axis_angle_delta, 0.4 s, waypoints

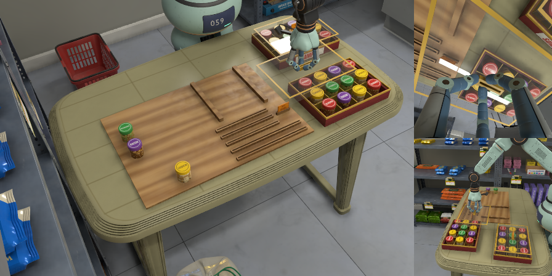R 518 61 138, -1 3 -100, 1 100 3, 13, tips 0 -17 144, 13 7 144, -12 6 143. Base. Camera 1420 -711 1048, -62 28 -73, 47 88 -6

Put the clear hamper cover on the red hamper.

position: 5.5 8.9 -0.5; rotation: 0.98 -0.22 -0.01 1.2; gripper: 0.0; thumb: 0.0 1.7 -0.9; index: -2.2 -1.3 -1.5; middle: 2.0 -1.0 -1.4
